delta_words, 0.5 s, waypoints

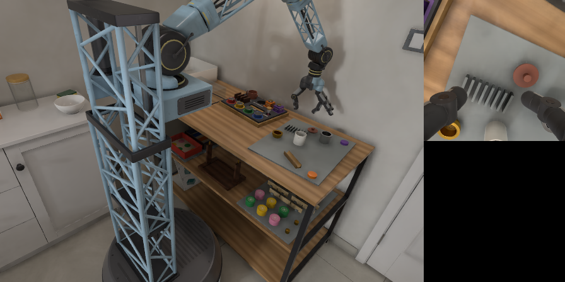R 521 585 1236, 0 100 0, 92 0 -38, 67, tips 0 -46 176, 30 125 157, 0 44 178, -30 124 157. Base. Camera 1499, 3 55 83, 100 -5 0

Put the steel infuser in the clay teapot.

R right 75 down 16 near 113 tipaway 0 open 1t500499500i500499500m500500500r500500500 B500500500
